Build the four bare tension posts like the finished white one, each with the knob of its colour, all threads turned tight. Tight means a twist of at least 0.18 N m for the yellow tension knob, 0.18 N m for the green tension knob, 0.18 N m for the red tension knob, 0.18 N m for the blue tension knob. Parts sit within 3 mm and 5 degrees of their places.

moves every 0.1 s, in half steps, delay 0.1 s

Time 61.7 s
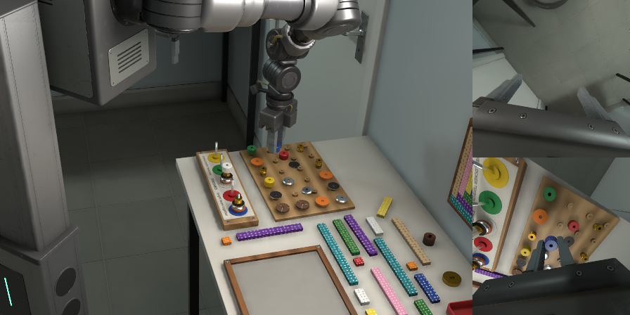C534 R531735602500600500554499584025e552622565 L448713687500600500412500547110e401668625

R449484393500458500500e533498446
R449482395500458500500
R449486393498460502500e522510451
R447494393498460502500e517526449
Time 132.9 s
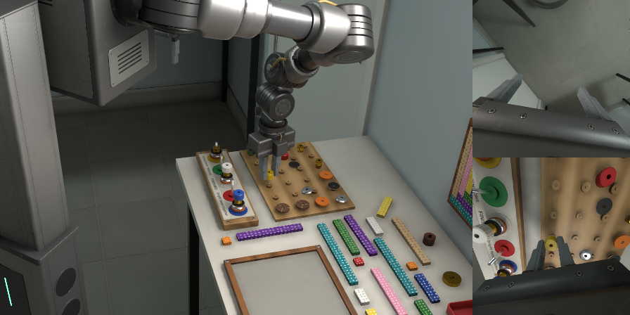C534 R527741585500600500582500557024e558630551 L448713687500600500412500547110e401669625

R425450556500428500500e464464582
R415462564498418500500
R408476570500412500500
R411492564500416500500
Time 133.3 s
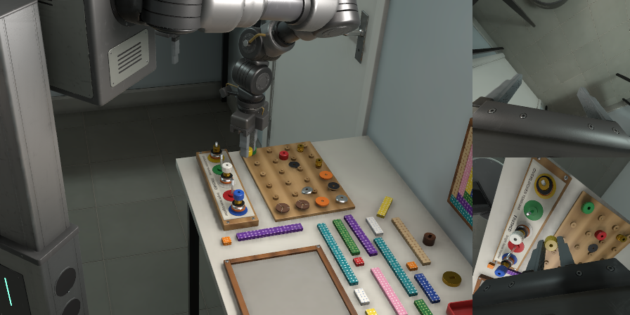C534 R512732596500600500544500590024e552623566 L448713687500600500412500547110e401668625

R419502560500422500500
R431506551500440500500
R450506536500466500500
R471502521500486500500
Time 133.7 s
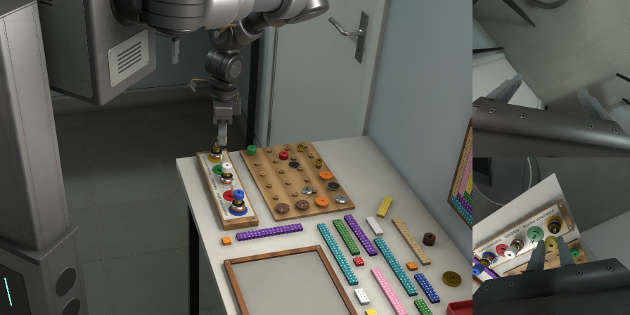C534 R497732608500600500497500600024e537623582 L448713687500600500412500547110e401669625

hold
R498500502
hold
hold
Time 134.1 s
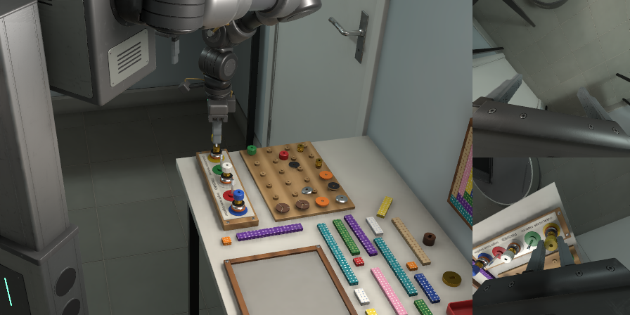C534 R494732609500600500493500600024e533623585 L448713687500600500412500547110e401669625

hold
R500504500
R502508500
R502512500
R502512500
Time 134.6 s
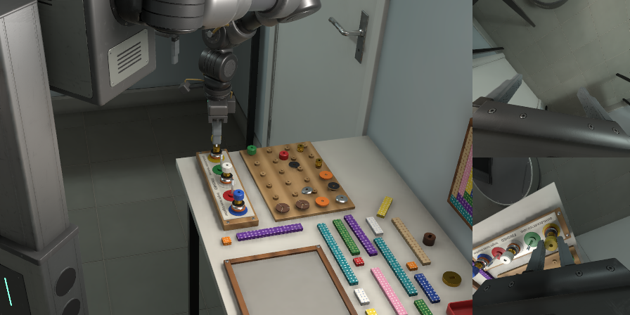C534 R494733610500600500493500600024e533624584 L448713687500600500412500547110e401669625

R500512498
R500512498
R500510500
R500506500
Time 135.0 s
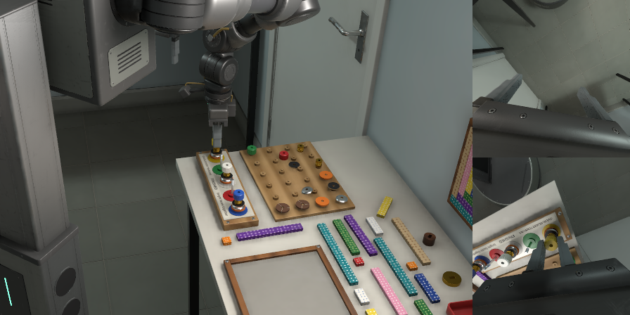C534 R494736609500600500493500600024e533626584 L448713687500600500412500547110e401669625

hold
hold
R500504500500544500500
R500504500500590500500
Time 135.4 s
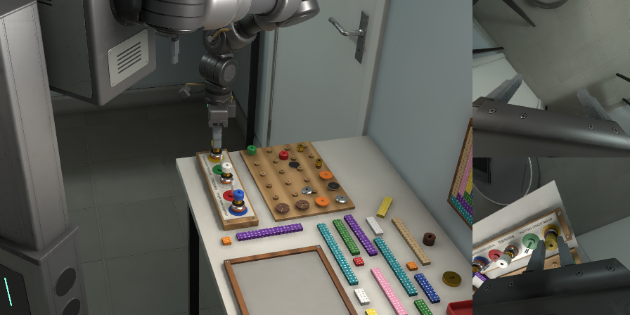C534 R494736610500600500493500600024e533626584 L448713687500600500412500547110e401668625

R500504500500614500500
R500504500500616500500
R500504500500618500500
R500504502500618500500
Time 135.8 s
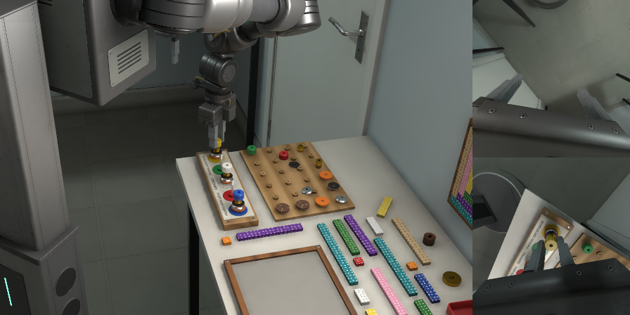C534 R494736609500600500558500582024e535631580 L448713687500600500412500547110e401669625

R500504502500616500500e503526484
R502504502500616500500
R502504502500618500500
R502504502500618500500
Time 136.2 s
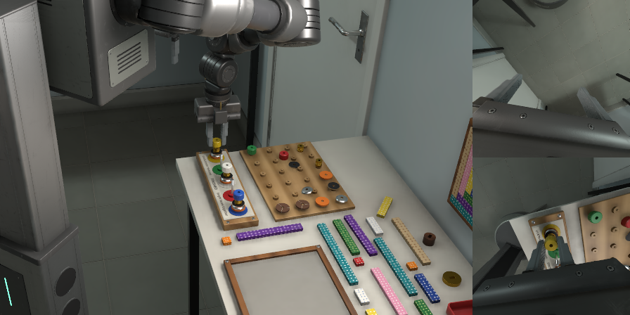C534 R494736609500600500599500514024e536636577 L448713687500600500412500547110e401669625

R502504502500618500500
R502504502500620500500
R502504502500618500500
R504504502500616500500e498512494
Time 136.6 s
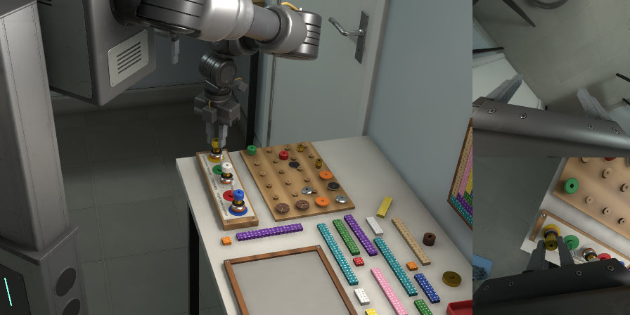C534 R494736609500600500578500438024e536642573 L448713687500600500412500547110e401669625

R504504502500618500500e498504498
R504504500498618500500e498500502
R504504500500618500500e500502498
R504504500500616500500e500500500
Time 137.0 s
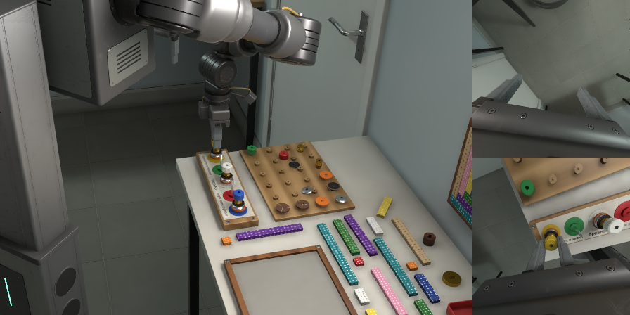C534 R494736610500600500509500400024e535644572 L448713687500600500412500547110e401668625

R504504500500618500500e500502500
R504504500500618500500e500502500
R504504500498616500500e500504498
R504504498500616500500e500500500
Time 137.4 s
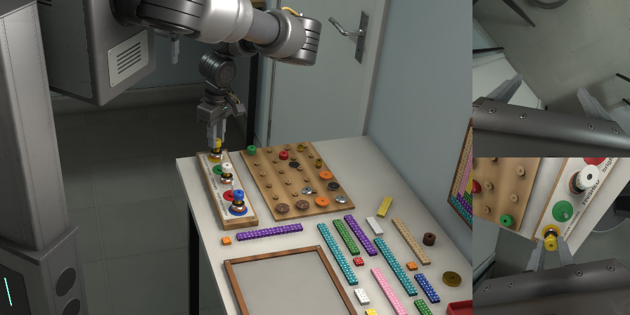C534 R494736610500600500434500425024e536644572 L448713687500600500412500547110e401669625

R502504498500618500500e500502498
R502504498500612500500e498502498
R502504498500574500500
R502504498500532500500
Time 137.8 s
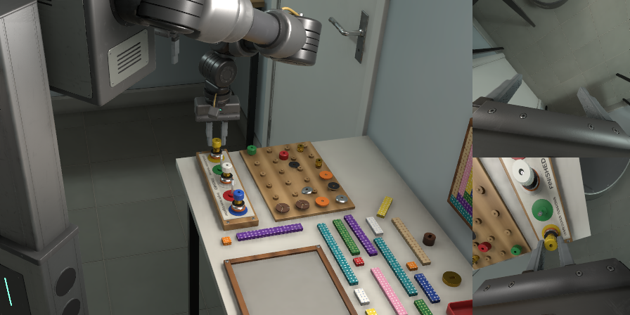C534 R494736610500600500400500493024e535644572 L448713687500600500412500547110e401668625

hold
hold
R500500500
hold
hold
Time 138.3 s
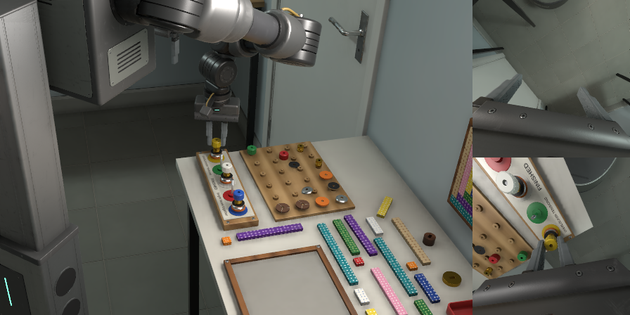C534 R494736610500600500400500507024e535644572 L448713687500600500412500547110e401668625

hold
R500500500500500500510
R500500500500500500509
hold
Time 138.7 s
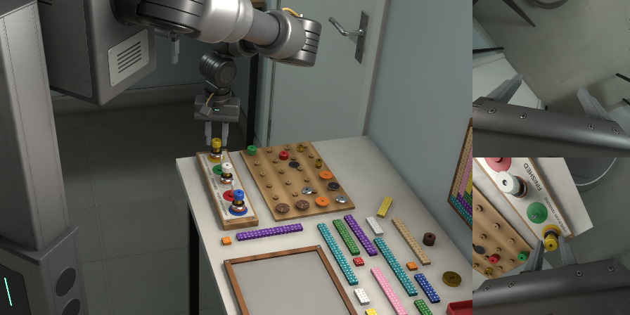C534 R494736610500600500400500507034e535644572 L448713687500600500412500547110e401668625

hold
R500500500500496500500
R500502498500464500500
R502502498500418500500
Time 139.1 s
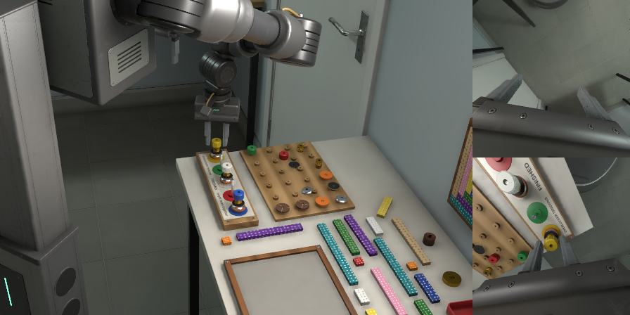C534 R494736610500600500400500504033e535644572 L448713687500600500412500547110e401668625

R502502498500390500500
R500500500500382500500e501470520
R498500500500380500500
R498500500500380500500
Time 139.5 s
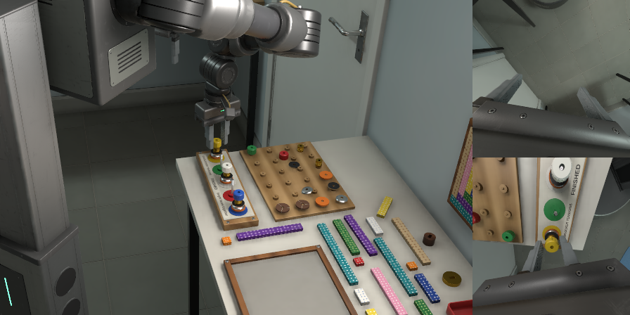C534 R494737609500600500424500435033e536641574 L448713687500600500412500547110e401668625

R498500500500380500500
R500500500500380500500e495468522
R502498500500380500500
R500500500500382500500
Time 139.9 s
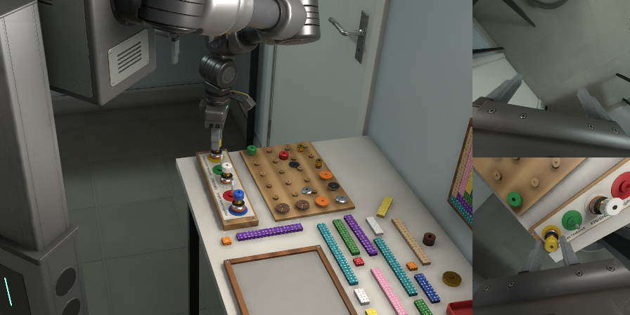C534 R494737609500600500498500400033e535635578 L448713687500600500412500547110e401668625

R498500500500380500500
R500500500500380500500e489468523
R500500498500380500500
R500500500500380500500e491478516
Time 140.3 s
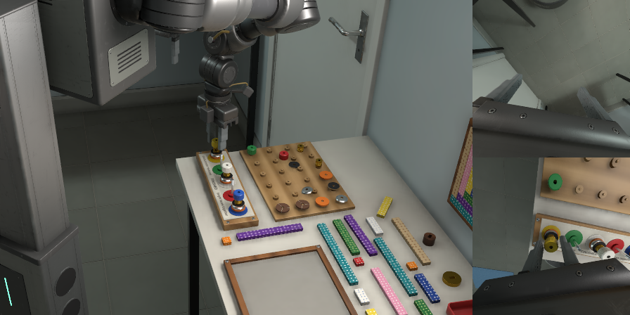C534 R494737610500600500573500431033e533629582 L448713687500600500412500547110e401668625

R500498500500382500500e498494504
R500500500500380500500e500500500
R500500500500378500500e500504498
R500500500500380500500
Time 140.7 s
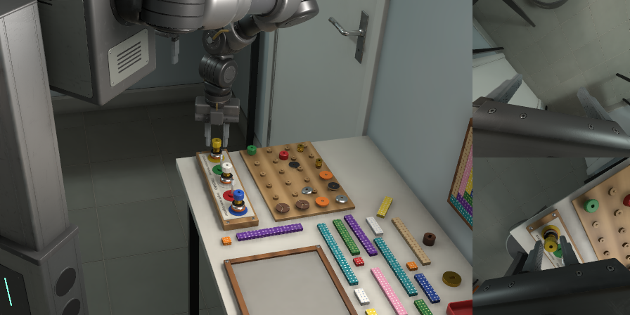C534 R494737609500600500600500508033e532626584 L448713687500600500412500547110e401668625

R500500500500380500500e500498500
R498500500500382500500e500500500
R500500500500380500500e502502498
R500500500500380502500e502502498
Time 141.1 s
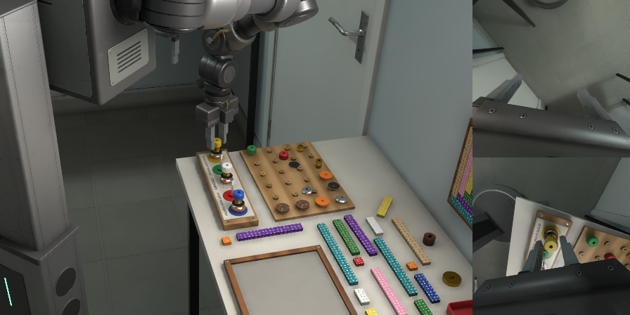C534 R494737610500600500561500579033e532626584 L448713687500600500412500547110e401668625

R500500500500380500500e502502498
R500500500500384500500e500500500
R498500500500418500500
R500500500500462500500
